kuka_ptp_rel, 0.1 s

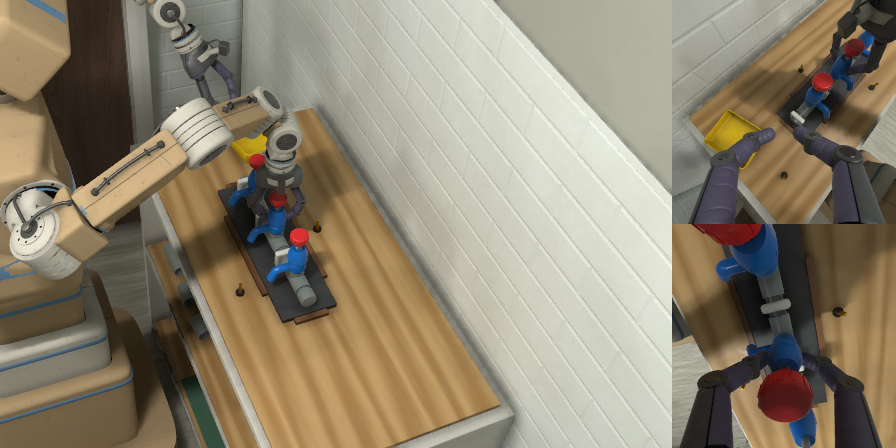R joints 124 -5 -146 70 -41 46 -173, 495 -138 118, 0 0 -100, 96 -27 0, 31, tips 0 -23 145, 0 24 146. L joints 135 26 -123 111 -37 6 -135, 475 98 226, 41 -41 -82, -71 -71 0, 20, tips 0 19 146, 0 -18 146. Torso joints 391. Base. Camera -37 -1295 1512, 34 58 -74, 91 -41 10

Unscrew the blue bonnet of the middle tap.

R: PTP_REL {A1 0.00, A2 -0.03, A3 0.05, A4 0.00, A5 -0.13, A6 -0.02, A7 0.28}
R: GRIP(16.2)
R: SET_thumb({thumb_x 0.0, thumb_y -17.0, thumb_z 10.0})
R: SET_index({index_x 0.0, index_y 24.0, index_z 19.0})
L: PTP_REL {A1 0.03, A2 0.01, A3 0.01, A4 0.05, A5 -0.01, A6 -0.02, A7 0.03}
L: GRIP(20.0)
